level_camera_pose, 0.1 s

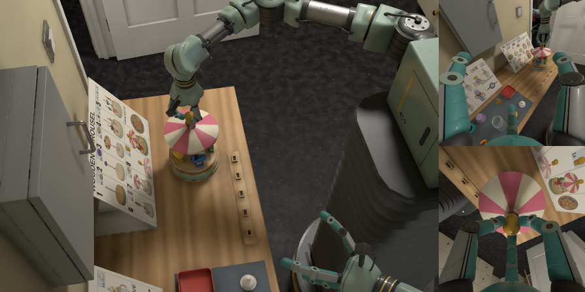R -110 1155 904, 1 100 0, -56 0 83, 24, tips 0 -21 146, 17 10 146, -17 10 146. L 162 955 391, -78 25 58, 49 -34 80, 142, tips 0 82 147, 71 -41 147, -71 -41 147. Base. Camera 1406, -2 82 57, 100 2 0
R472789476501600500444500583024t500500500i500500500m500500500 L540739348422525558549466580142t500500500i500500500m500500500 B500500500

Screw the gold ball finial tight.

R472789476500600500501500600010t500515493i481489489m518486489 L541739348
